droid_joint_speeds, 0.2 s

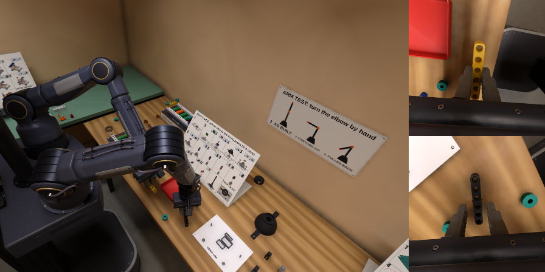R joints 33 52 6 102 -57 26 -39, 415 -359 46, 0 0 -100, -88 48 0, 30. L joints -36 77 17 87 -49 43 2, 344 -172 94, 1 -1 -100, -100 -9 0, 14. Torso joints 576. Base. Camera 84 -747 930, 53 54 -65, 76 -64 10

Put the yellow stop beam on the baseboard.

[0.00, 0.00, 0.00, 0.00, 0.00, 0.00, 0.00, 0.73, 0.07, -0.54, -0.29, 0.85, 0.04, -0.42, 0.71, 1.00, 0.000, 0.000, 0.000, 0.00]
